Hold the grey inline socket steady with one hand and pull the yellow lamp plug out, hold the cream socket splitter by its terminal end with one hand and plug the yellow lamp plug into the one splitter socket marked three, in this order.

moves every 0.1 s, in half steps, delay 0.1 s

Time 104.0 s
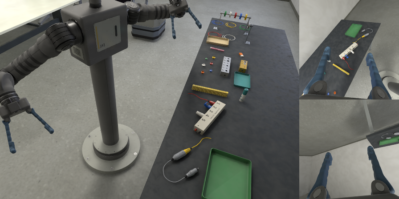C542 R398665368553561441573502568124e323664468 L555611506533558426409541492124e558619619

hold
R506500501503502497500 L499504496
R515502503511504494497 L500510490503502500497
R531504503518506488500 L499518480504504502500
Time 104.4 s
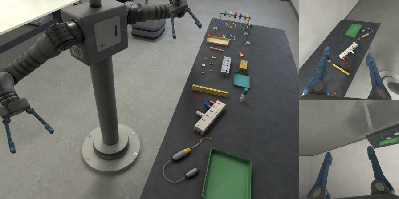C542 R398665368553561441573501568124e323664468 L555611505533558426409541492124e558619619

R545506505526510481495 L499524473505506503497
R553506506531512478500 L498532463508508504500
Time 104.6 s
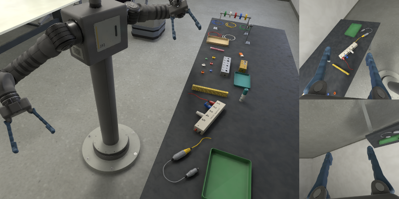C542 R400665368554562443575496567121e324664466 L555612504532559426409541493121e559620617

R559506506535514477500 L498542456508510504497
R562506507537514476500 L496548447511510504500
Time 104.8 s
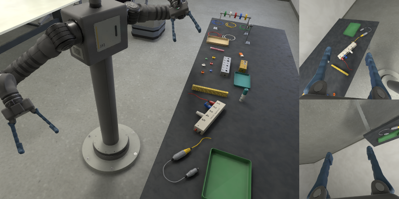C542 R404665368556564447576485563119e325665462 L554615501530561427408540496118e560621614

R563508508537514476496 L496550444511510504496
R563508508538512474500 L495552443512512506500
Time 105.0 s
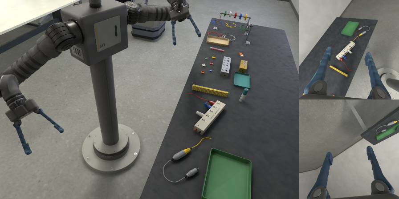C542 R410666369559565451577473558119e327665458 L554619497526564428408539500115e562622610

R563508508538512474500 L496552441511512504497
R563506508537514476500 L496552441511512504500
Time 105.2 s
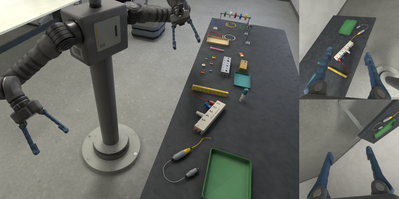C542 R415667370562566456577461551115e329666454 L554623492523567429407537505111e563624605

R562506507537514476496 L496552441511512504497
R562506507537514476500 L496550441512512506500
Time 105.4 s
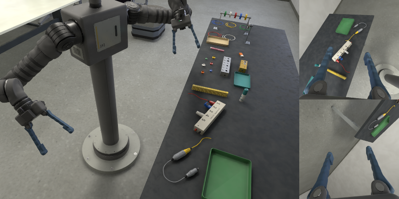C542 R421667370565565461576450543115e332667450 L553628487520570431407536509108e564626599

R562506507537514473497 L496552441512512506497
R566508509538512477500 L496552441512512506500
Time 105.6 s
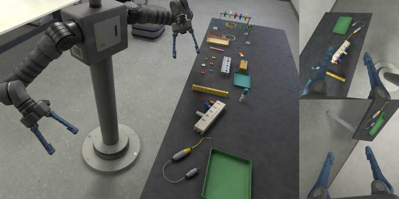C542 R426668371568565466573441533111e334668448 L553632482516572433407534514105e565627594

R572508509540510483497 L496552444511512504497
R577510510544506488500 L498552443511512504500
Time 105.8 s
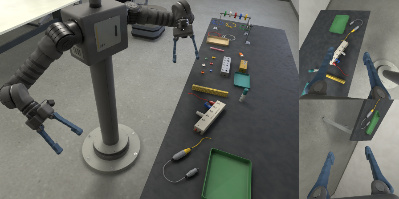C542 R431668371572563470569432523108e338671445 L553637477512575435407531519102e566628589

R580510510547506491500 L498552443511512504496
R580510510547506491500e553498442 L496552441511512504500
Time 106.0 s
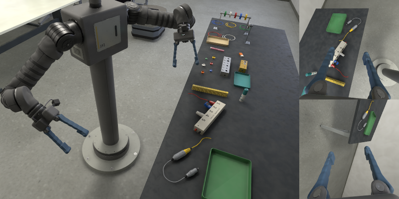C542 R438669372574563476567427513105e341670440 L552641472509577437407530523099e566629584

R581510512545506492495 L495554443512512506497
R581510512545504492500 L496552444511510507500
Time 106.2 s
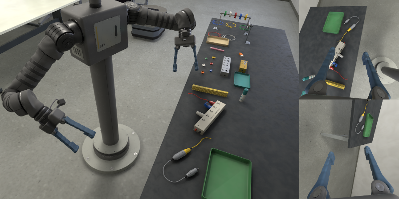C542 R445670373575564484565424501105e345670435 L552646467506580440408527528095e566630579

R583512510545504492497 L496552444509510505497
R582512509547504491500 L498552443511512504500
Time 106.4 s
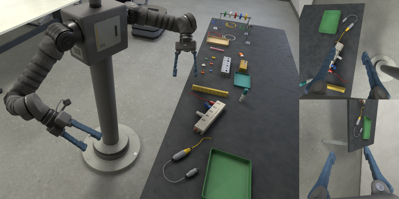C542 R452671374576564492563423490100e350670431 L552650462502582443408524532092e566631573

R583512510547506491496 L496552441511512504497
R586512511544506498500 L496550441511512504500
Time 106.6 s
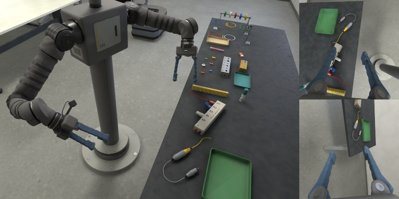C542 R459672375578563500561424478097e356670427 L551655457499584446409522536089e565632568

R595514513542506507497e586498454 L496552444511512504497
R602518513541506516500e598488447 L498552443511512504500
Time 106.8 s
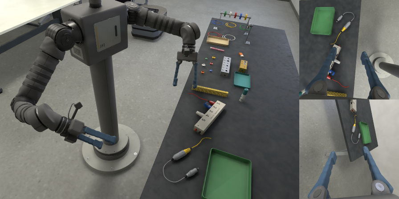C542 R466673375579561507559427467093e362671424 L551659452496586449410519540086e565633563

R608520513539506520496e608484446 L498552443511512504497
R607520512539506523500 L496550441511510504500
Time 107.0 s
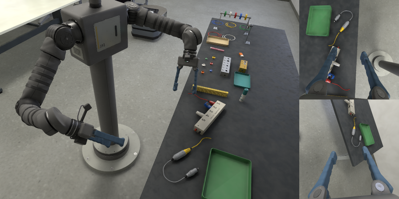C542 R475675377577563514562434457090e370670419 L551664447493588452412517544083e563633557

R607520512539506523496 L498550443511510504496
R607520512537508524500 L498552443509510505500
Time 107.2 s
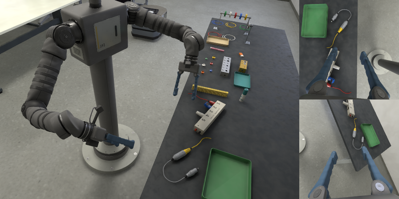C542 R484677378573566520565444449086e379668414 L551668442490589456413514548080e562633551

R607522512533512525497 L496552444509512505497
R607522512527516527500 L496552444511512504500
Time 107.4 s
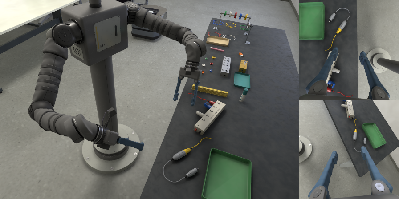C542 R494679378568568527567455441082e390666410 L550673437487590459414510551076e559633545

R606524510518522532496 L496552444511512504497
R604524508513526536500 L496556447511512504500
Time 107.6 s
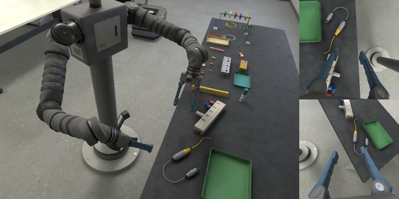C542 R503680379564570531568466435079e400664408 L550677432484591463416507554073e557633538

R603524510510528538496 L495560453511512504494
R600526509509528537500 L495564458508508504500
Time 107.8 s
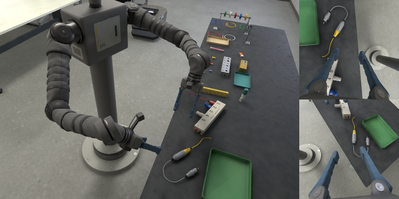C542 R512683380559575530566477429075e410661407 L549682427481592467418504558070e553633531

R594532509509526537492e613436504 L494566464504504502496e455522447
R586548511506524533500e604442511 L496566473
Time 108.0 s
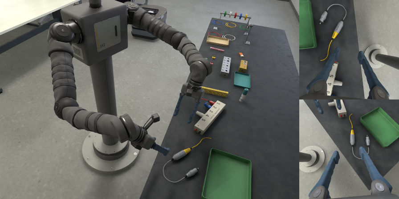C542 R521685381552580528562487423071e421656408 L549687423478593471420500561064e549633524

R576566511504518525495e592454518 L494562479
R560576511501512514500e571478525 L494552487
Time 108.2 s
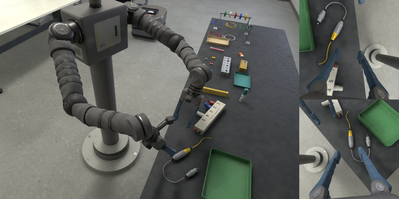C542 R529688382545585527558496418063e430651408 L548693421477593472421499561060e545635521

R542574510 L495542491
R523556507 L498528494
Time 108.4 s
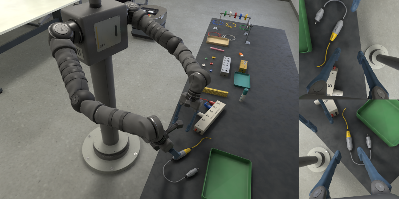C542 R535695383541587527555500416058e438648410 L548698419478593472421500561060e543637519

R509534505 L497516497500500500497
hold
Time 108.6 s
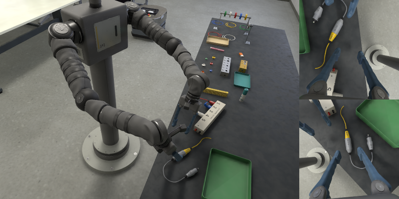C542 R537700383541587526554500416058e441648412 L548701419478593471421500561060e542639519

L500502500
hold
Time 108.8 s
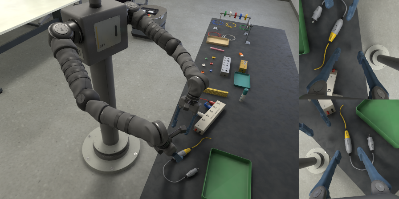C542 R538702384541587526554500416058e441649412 L547702419478593472421500561060e541639518

hold
R500500500
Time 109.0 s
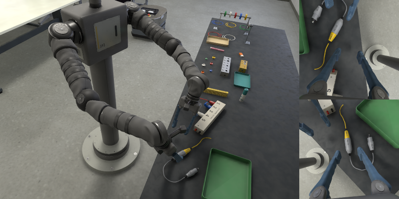C542 R538702384541587526554499416058e441649412 L547702419478593472421500561057e541639518

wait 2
R508518507501500502496
R514534512501500502491
R522550518
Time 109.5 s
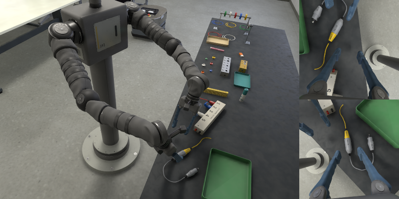C542 R538703384541587526554500416058e441649413 L547702419478593472421500561057e541639518

R522554518498500501488
R521550516
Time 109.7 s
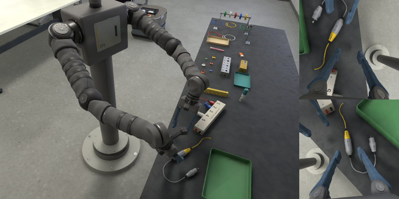C542 R540707385541587526554500416058e443650414 L548702419478593472421500561057e541639518

R518542513
R515530509
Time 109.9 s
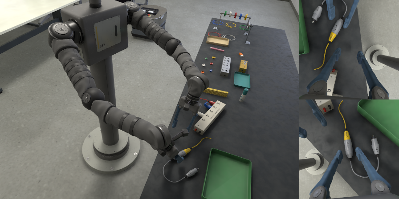C542 R541711387540588526554500416046e446651416 L547702419478593472421500561057e541639518

R509520505
hold
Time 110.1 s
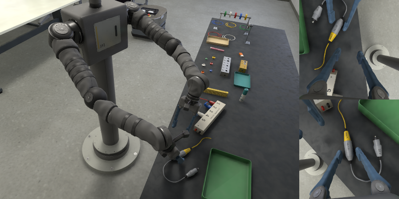C542 R543714388540588526554500416046e448651418 L547702419478593472421500561057e541639518

hold
hold
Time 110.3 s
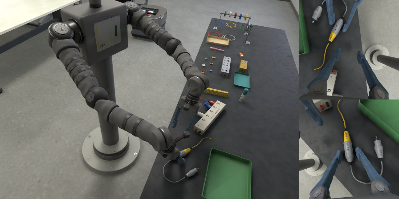C542 R543715388540588526554500416046e449651419 L547702419478593472421500561057e541639518

R501502502500500500460
R501502502500500500460
R501500502500500500460
hold
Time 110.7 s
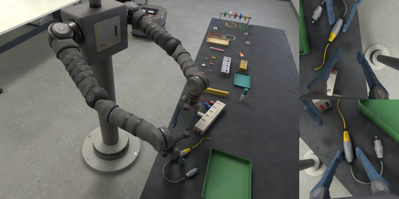C542 R543715388540588526553500416046e449651419 L547702419478593472421500561057e541639518

R500500500502500499460
R500500500
